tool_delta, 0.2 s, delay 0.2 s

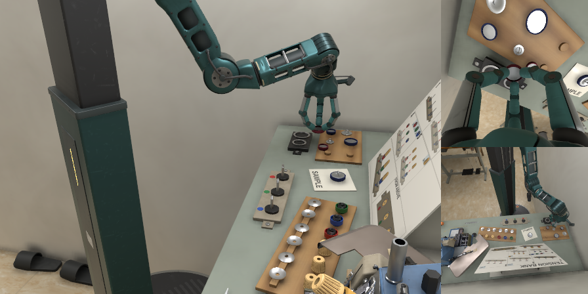R 266 464 1127, 0 100 0, -24 0 -97, 23, tips 0 -19 151, 17 10 151, -18 10 151. Base. Camera 534, -2 42 91, 100 4 0

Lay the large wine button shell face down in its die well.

R472479501500500532485t500507497i491495495m510494495 B500500500
